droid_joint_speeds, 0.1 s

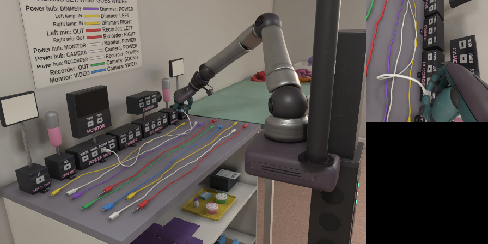R joints 57 48 38 85 14 28 -112, 625 -244 108, 35 -32 -88, 59 81 -6, 2, tips 18 34 106, 18 58 108, 7 45 62, -10 43 56, -22 42 51. Torso joints 622. Base. Camera -195 988 519, 53 -80 -30, -84 -54 -5

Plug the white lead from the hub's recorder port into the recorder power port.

[0.04, 0.25, 0.37, 0.04, -0.10, 0.16, -0.49, 1.00, 0.000, 0.000, 0.000, 0.000, 0.000, 0.000, 0.000, 0.000, 0.000, 0.000, 0.000, 0.000, 0.000, 0.000, 0.000, 0.000, 0.000, 0.000, 0.00]
